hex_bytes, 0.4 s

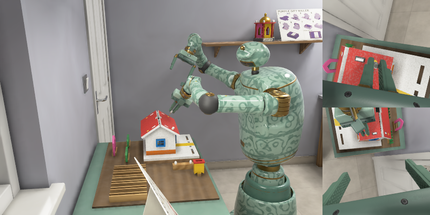R 104 278 1717, -44 83 -33, -85 -51 -14, 110. L 49 471 1582, -54 78 32, 83 55 7, 11. Base. Camera 1479, -1 28 96, 100 3 0

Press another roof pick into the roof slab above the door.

8008008008008008000007A17FB90C7F27F8806F07800800800
